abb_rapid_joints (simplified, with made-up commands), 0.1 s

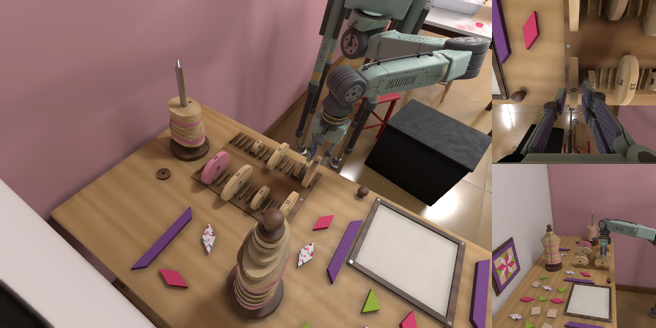R joints -54 108 90 104 -107 -86 141, 718 10 114, 0 0 -100, -17 -99 0, 27. Torso joints 593. Base. Camera 1310 16 695, -61 -24 -76, -43 90 6
MoveAbsJ [-54.3,108.0,89.9,103.5,-107.4,-85.9,140.9], v10, fine, tool0;
g_MoveTo 27.4;
Set_torso [593.1];
Set_base [0.0,0.0,0.0];

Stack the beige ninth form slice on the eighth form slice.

MoveAbsJ [-54.2,106.8,90.9,104.0,-106.1,-85.2,140.6], v80, fine, tool0;
g_MoveTo 24.5;
Set_base [0.2,0.0,0.0];
